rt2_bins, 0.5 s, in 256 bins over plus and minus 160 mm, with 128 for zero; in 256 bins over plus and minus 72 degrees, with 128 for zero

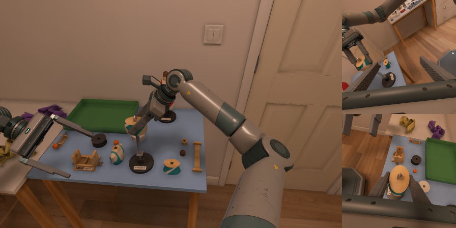R 677 -154 223, 12 64 -75, 98 -19 0, 56. L 544 16 242, -24 -86 -46, -84 42 -34, 128. Base. Camera 81 -215 719, 79 -11 -60, -14 -99 -1

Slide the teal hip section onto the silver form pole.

0 128 128 62 128 128 128 162 128 128 128 128 128 128 0 128 128 128
